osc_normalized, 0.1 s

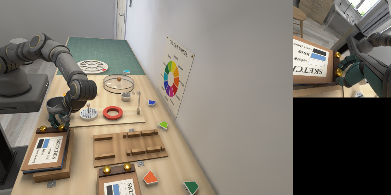R 317 -351 874, 0 0 -100, -80 60 0, 25, tips 6 21 104, 21 58 105, 6 60 105. Base. Camera 437 -879 1350, 29 79 -54, 95 -27 13

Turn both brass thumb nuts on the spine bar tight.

[0.000, 0.000, 0.000, 0.000, 0.000, 0.000, 0.26, 0.015, 0.010, -0.003, 0.000, 0.000, 0.000, 0.000, 0.000, 0.000, 0.000, 0.000, 0.000]
